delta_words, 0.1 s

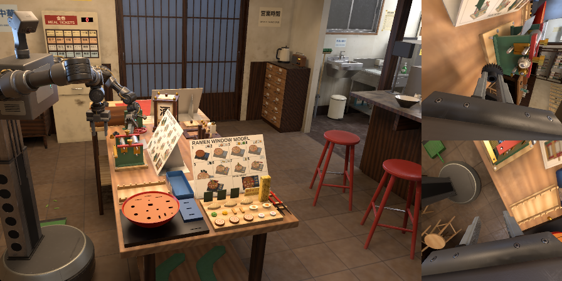R -544 659 1646, -1 100 1, 100 1 5, 49. L -501 840 2118, 3 58 -81, -23 -79 -57, 20. Base. Camera 941, 2 38 93, 100 -4 0

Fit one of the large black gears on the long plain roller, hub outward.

R right 0 L right 18 up 19 near 32 tipnear 13 cw 5 tipright 18 close 20 B500500500
